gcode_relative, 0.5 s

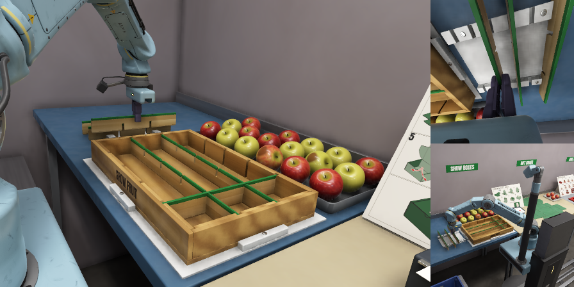R 480 502 71, 0 0 -100, 1 100 0, 4. Base. Camera 106 -357 299, 58 75 -30, 80 -59 8

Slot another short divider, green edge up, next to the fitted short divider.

G91 G1 X-6.9 Y-85.6 Z36.2 A-0.1 B0.4 C0.0 S0.0
